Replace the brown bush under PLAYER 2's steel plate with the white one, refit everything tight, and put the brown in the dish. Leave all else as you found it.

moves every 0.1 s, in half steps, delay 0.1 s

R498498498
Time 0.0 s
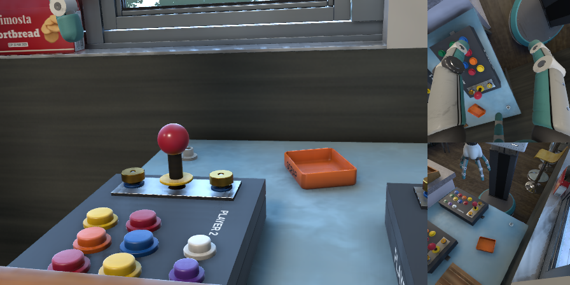C517 R449505359500600500502500600158t500410647i585472647m553573647r447573647l415472647e373375366

B504501500
B513505500
B525510500
B535515500
B541517500
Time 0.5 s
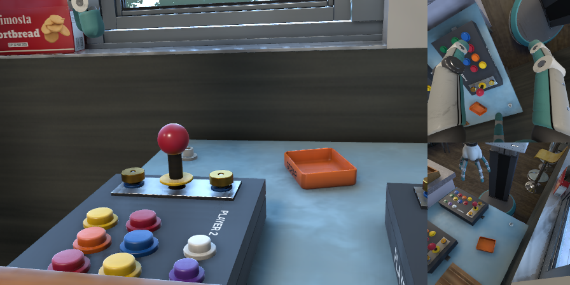C517 R455505362500600500502500600158t500410647i585472647m553573647r447573647l415472647e378375367

B541516500
B535513499
B525510499
B513505500
hold
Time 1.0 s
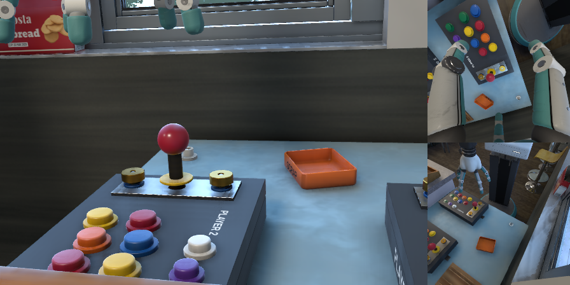C517 R475505369500600500502500600158t500410647i585472647m553573647r447573647l415472647e397375375

hold
hold
hold
hold
hold
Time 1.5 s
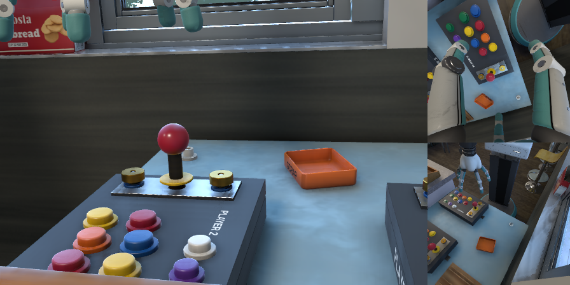C517 R474505369500600500502500600158t500410647i585472647m553573647r447573647l415472647e398375375

hold
R502498500500512500500t500501500i499500500l501500500
R508498501500526500500t500504500i496501500m498497500r502497500l504501500
R516498505500546498500t500507500i493502500m496494500r504494500l507502500
R521498508500560498500t500509500i491503500m494492500r506492500l509503500
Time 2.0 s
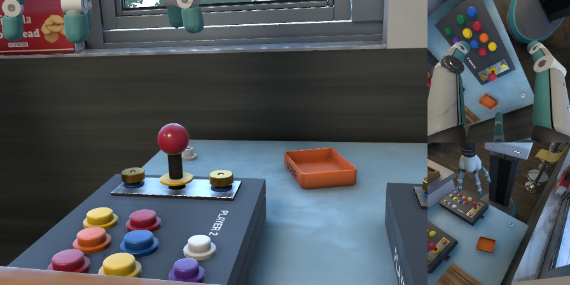C517 R476505369500600500515500599158t500413647i582473647m551571647r449571647l418473647e399375375

R523500508502568500500t500510500i491503500m494492500r506492500l509503500
R525498508502570500500t500508500i491503500m494492500r506492500l509503500
R525498508500570500500t500506500i490503500m494491500r506492500l510503500
R525498508500568500500t500505500i490504500m494491500r506491500l510504500
R523500508500568500500t500506500i490504500m494491500r506491500l510504500
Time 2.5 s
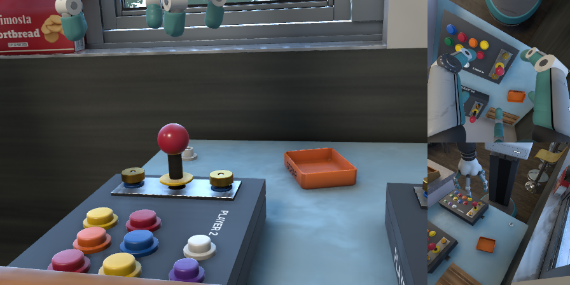C517 R483505372500600500570500571127t500427647i567478647m542557647r458558647l433478647e404377376

R523508508500568500500t500507500i490504500m494491500r506491500l510504500
R521532506500566498500t500508500i489503500m493491500r507491500l511503500
R516558505500560498500t500508500i489503500m493491500r507491500l511503500
R508572501502544500500t500508500i489503500m493491500r507491500l511503500
R504572500502530500500t500508500i489504500m493491500r507491500l511504500
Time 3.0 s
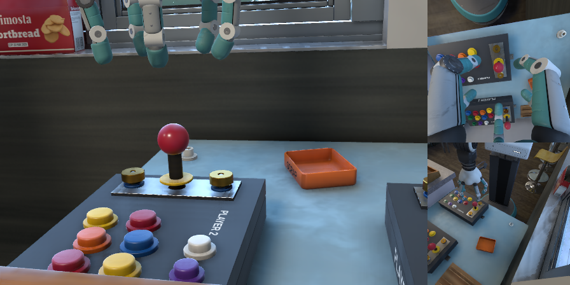C517 R489514374500600500598500521097t500438647i551483647m532544647r468544647l449483647e412382377

R500556498500518498500t500508500i489504500m493491500r507491500l511504500
R498534498500510498500t500509500i489504500m493491500r507491500l511504500
R496514500t500510500i489503500m493490500r507490500l511503500
Rt500511500i494502500m497495500r503495500l506502500
R498498498500500500500t500511499i494502499m497495499r503495499l506502499
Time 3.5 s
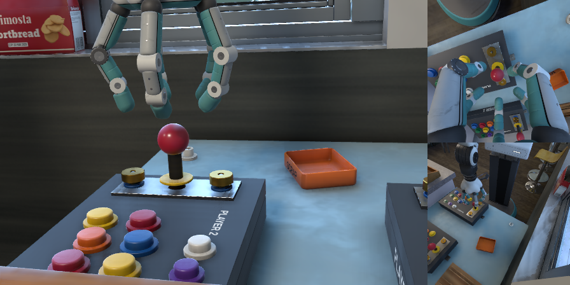C517 R489525374500600500600500508065t500452647i535488647m522530647r478530647l465488647e419388376

Rt500511499i496501499m497496499r503496499l504501499
Rt500505500i499500500m499499500r501499500l501500500
Rt500507498i488504496m492490496r508490496l512504496
Rt500501500i499500500m499499500r501499500l501500500
Rt500503501i501500501l499500501
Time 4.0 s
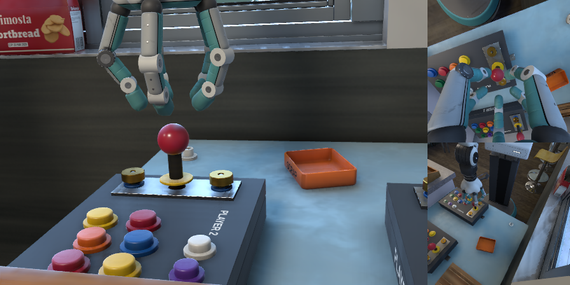C517 R489525374500600500600500508044t500466646i527491645m516523645r484523645l473491645e419388376

Rt500506498i493503497m496494497r504494497l507503497
Rt500518492i476508488m486480488r514480488l524508488
Rt500500501i501499501m501501501r499501501l499499501
Ri511496505m507510505r493509505l489496505
R498496498i515495506l485495506
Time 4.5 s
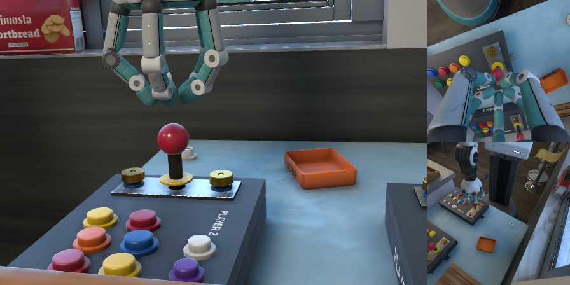C517 R489525374500600500600500508028t500474644i519494643m512516643r488516643l481494643e419388376

R496496496t500497501
hold
hold
hold
R498502498500510500500
R498506498500522500500
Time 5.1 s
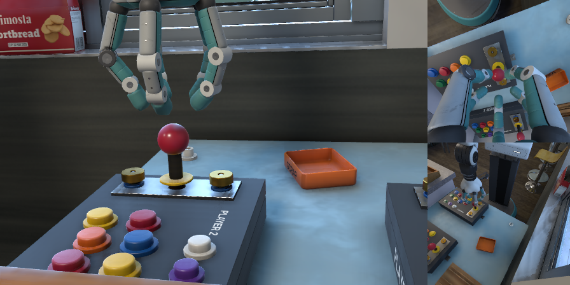C517 R489525374500600500600500508047t500468647i530490646m519526647r482525647l470490646e419387376

R496514496500540500500
R494522496500556500500
R494528496500570500500
R496528496500576498500
R496526498500574498500
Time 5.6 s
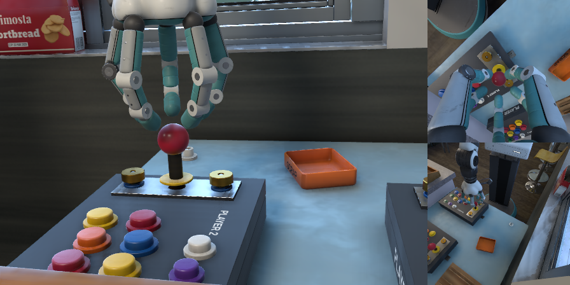C517 R488529374500600500595500467047t500468647i530490646m519526647r481525647l470490646e421390376

R498524498500566500500
R498518498500548500500
R500510498500530500500
R498504498500514500500
hold
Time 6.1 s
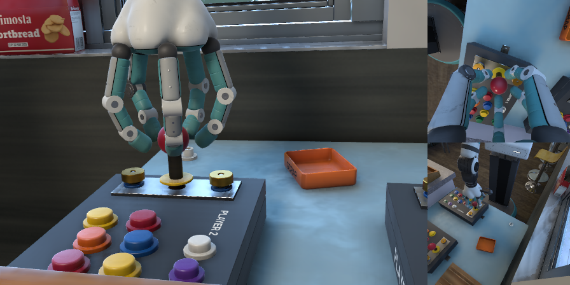C517 R488535373500600500566500425047t500468647i530490646m519526647r481525647l470490646e424393376

hold
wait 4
Rt500504500i497501500m498497500r502497500l503501500
Rt500507500i494502500m496494500r504494500l506502500
Rt500510500i491503500m494492500r506492500l509503500
Rt500505500i491503500m497495500r504496500l509503500
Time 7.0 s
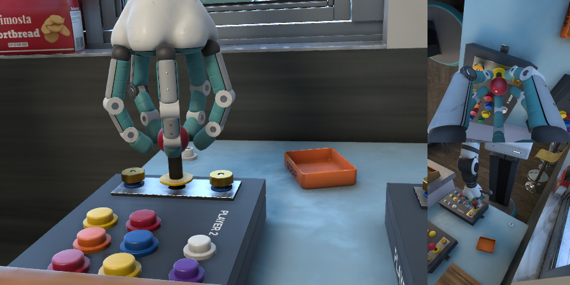C517 R488536373500600500565500424041t500472647i527491647m517523647r483523647l473491647e425393376

Rt500500499i495502500m497495500r504495500l505502500
R498498498t500503499i498501499m499498499r501498499l501501499
Rt500513494i485505491m491487492r509488492l513504492
Rt500522489i473508482m484478483r515479483l525508483
Ri472509482m484478482r515479483l525508483
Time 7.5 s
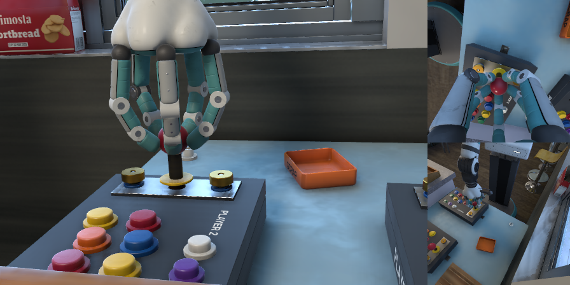C517 R488536373500600500565500424028t500477647i522493647m513518647r488517646l480493646e425393376

Rt500519490i475508485m486479485r514481486l523507486
R498496498502494498500
R498496498502484498500t500521488i472509482m485477483r516478483l525507484
R498496498500466500500t500518490i475508485m487479486r514481486l522506487
R498496498498444500500m487479485
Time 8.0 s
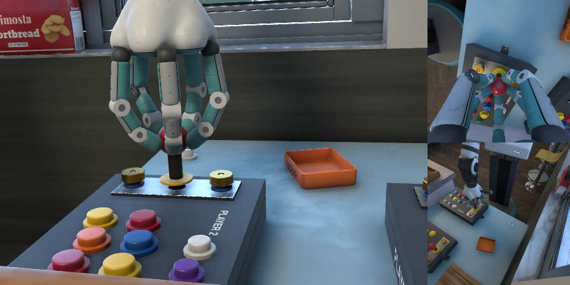C517 R488536374500600501569500427026t500478646i521493646m512518646r489516645l481494645e424393376

R498496498500430500500
R498496498500426500500
R496496496500426500500t500521488i472509481m485476482r516478483l525506484
R496496498500426498500t500523486i469510478m483474479r517476480l528507481
R496496498500426500500t500525484i466510475m481471476r519473477l531508478
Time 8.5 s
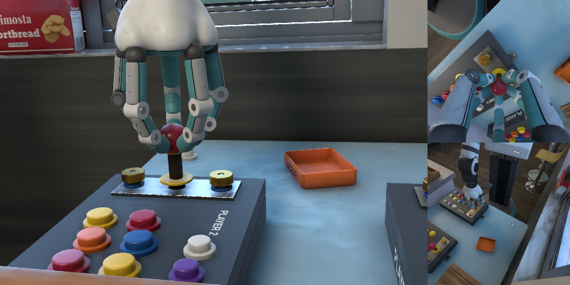C517 R488536374500600500598500479026t500478646i522493646m512518646r489516645l481494645e425393376

R496496496500426500500
R496496496500436500500
R496496496500454500500l531507478
R496496496500474500500
R496496496500490500500
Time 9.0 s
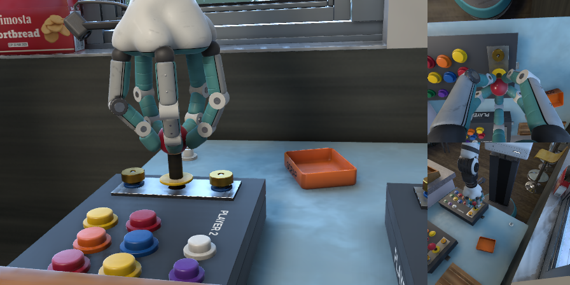C517 R488536374500600500593499538025t500478646i521493646m512518646r489516645l481495645e425393376

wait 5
Ri466511475r518473477l531506479
hold
hold
R496496498t500513494i481506490m490484490r510485491l517503491
R498496500t500499500i499500500m500499500r500499500l501500500
R498496500i501500500m500501500r500501500l500500499
R498496502l500500499
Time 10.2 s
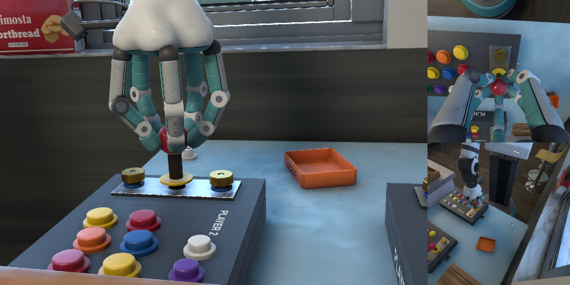C517 R488535374500600500591499542029t500477646i523493647m513519647r488517646l480494646e424393376

R500496504t500500499i500500499m500500499r500500499l500500499
R503496510i501500499m501500499r500500499l500500499
R507496517t500496499i504499499m503504499r498504499l497499499
R512494527t500492499i508497500m506507500r493509500l492497499
R517496535t500488499i510496501m507509501r492511501l489497499
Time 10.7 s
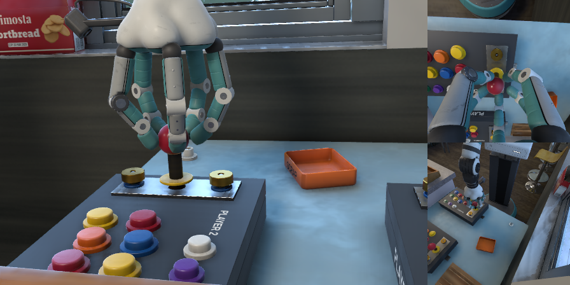C517 R489535376500600500591500542036t500471646i525492646m514521645r486520645l472490647e425393377

R521496532500502500500t500486499i511496501m508510501r492511501l488498499
R522498500500512500500t500486499i511496501m508510501r493510501l489499498
R523498466500524498500t500491500i509497500m506508500r494508500l490499498
R528498450502530498500t500498501i506498500l497499500
R538496453502530500500t500503501r498502500l502500501
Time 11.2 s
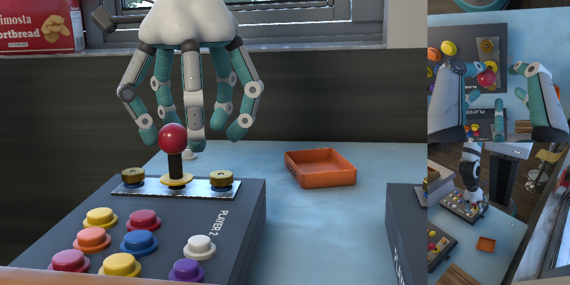C517 R495535376500600500595500531075t500449646i540487647m525535647r475535646l454486645e427395378

R547498466500528500500t500507500m501501500
R549500482500530498500t500510500
R529498506500530498500t500509499
R504496524500530498500
R484496531500530498500t500500499
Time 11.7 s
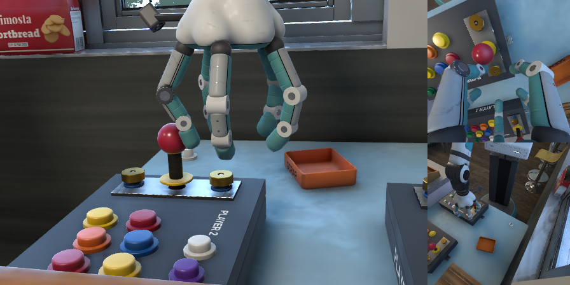C517 R504535372500600500600500505072t500457646i542486647m526536646r474536647l457486646e431400374

R472498528500530500500t500497501
R460500521500530500500t500493502
R450500508500530500500t500489503
R456500479500530502500t500488503
R476500452502530500500t500492501
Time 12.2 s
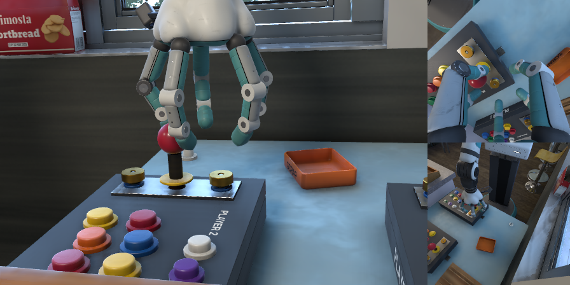C517 R498534378501600500598499480071t500458646i542486647m526536646r474536647l457486646e428396378

R493498440502530500500t500499500
R503498440500528500500t500504499
R518498444500528500500t500507499
R529498456500530500500t500509499
R529496484500530498500t500510499
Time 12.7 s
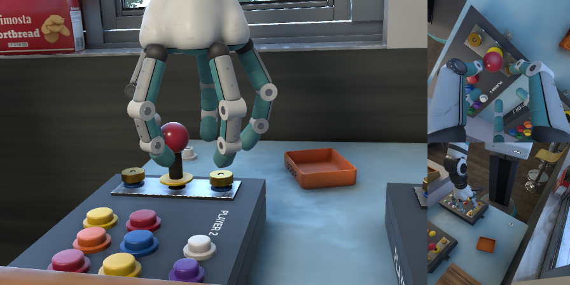C517 R496535363500600501587500452077t500450647i542486647m526536646r474536647l457486646e428396371

R519498515498530500500t500506499
R507496532498530500500t500501500
R495498539500530500500t500497500
R481498540500530500500t500494501
R467500535500528500500t500490502
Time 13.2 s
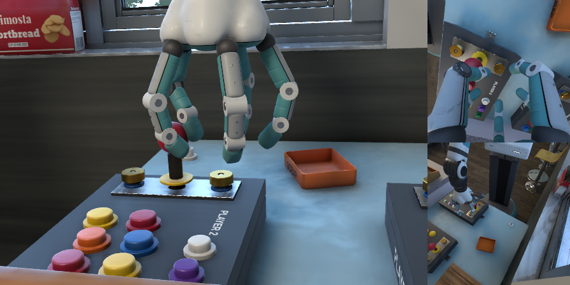C517 R500534367500600500571500429068t500463645i542486647m526536646r474536647l457486646e429398372

R454500508500528500500t500489502
R450498476502530500500t500492501
R458498455502530500500t500496501
R466500449500528500500
R482498445500528500500t500505500
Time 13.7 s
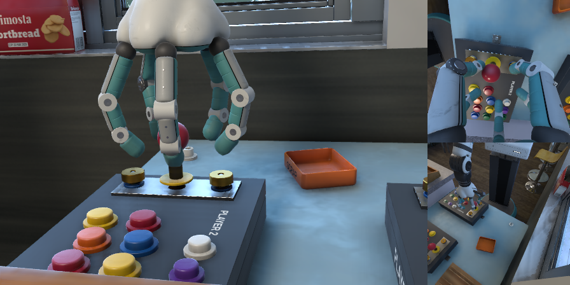C517 R490534365500600500549500413079t500446648i542486647m526536646r474536647l457486646e425393372

R494498446500530500500t500508499
R514498469500530500500t500509499
R526498498498530500500t500507499
R528498520498530500500t500502500
R521498532500530498500
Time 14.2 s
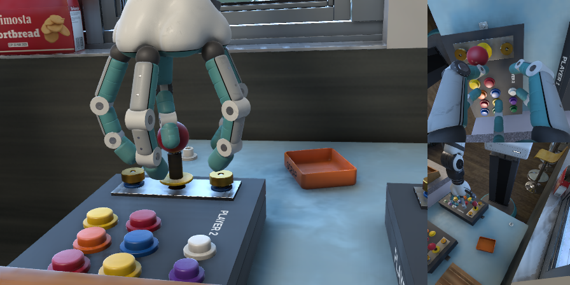C517 R491534358500600500523500403070t500459646i542486647m526536646r474536647l457486646e425394368

R509500541500530498500t500495501
R498500546500526500500t500491502
R493500533500516502500t500490502
Rt500493501
Rt500499500
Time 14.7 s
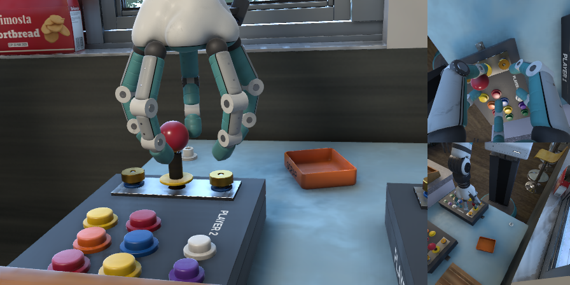C517 R493534367500600500502500400074t500454647i542486647m526536646r474536647l457486646e426395372

Rt500502499
R494498498500502498500
R474496498500512498500t500502500
R452496498500524500500
R443498490502528500500
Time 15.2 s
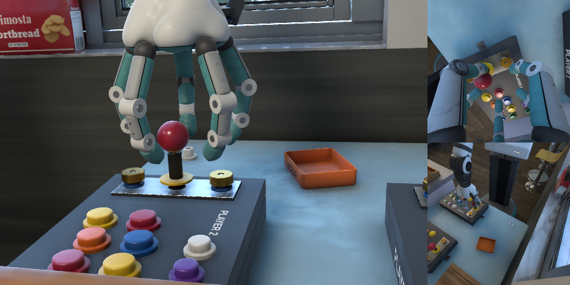C517 R490534367501600500496500400074t500453647i542486647m526536646r474536647l457486646e425394373

R440500479502528500500
R447498464500530500500t500508499
R462498457498530500500t500510498
R493500466500530500500t500509498
R515500481500528502500t500503499
